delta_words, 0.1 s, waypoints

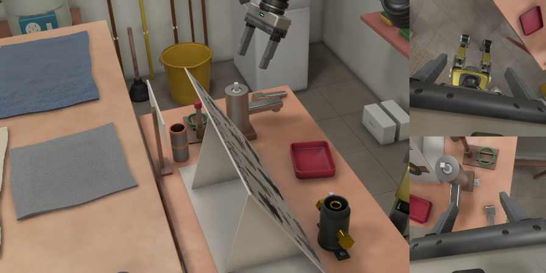R 68 692 1265, -40 88 -25, -54 0 84, 80. L 446 492 949, 0 100 0, -72 0 69, 110. Base. Camera 855, -4 59 81, 100 8 0

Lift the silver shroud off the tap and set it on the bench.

R left 14 up 21 near 29 tipaway 5 ccw 1 tipright 7 L left 1
